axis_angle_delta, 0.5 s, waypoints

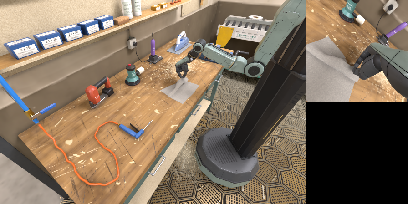R 454 -273 961, -11 12 -99, 67 -73 -16, 0, tips 20 46 147, 23 66 148, 8 54 76, -13 52 68. Camera 812 665 1593, -10 -73 -67, -99 16 -3

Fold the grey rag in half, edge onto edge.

position: 3.0 -3.0 -0.2; rotation: -0.82 -0.58 -0.03 0.2; thumb: 0.0 0.4 -0.1; index: 0.1 -0.4 -0.1; middle: 0.0 0.0 0.0; ring: 0.0 0.0 0.0
